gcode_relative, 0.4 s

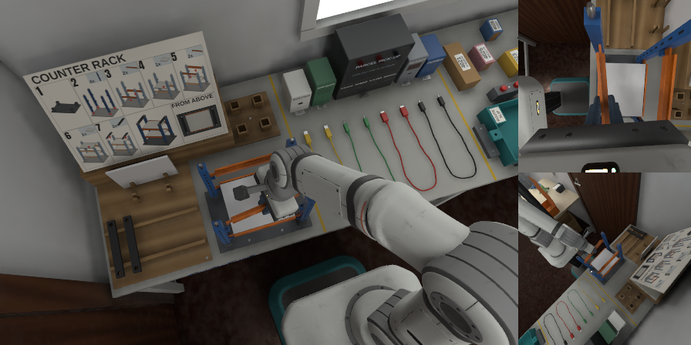R 394 160 1041, -1 24 -97, 100 6 0, 13. Camera 206 235 1894, 30 -10 -95, -35 -94 -1

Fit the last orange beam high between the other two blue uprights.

G91 G1 X-6.6 Y1.0 Z-2.3 A0.0 B0.0 C0.0 S0.1
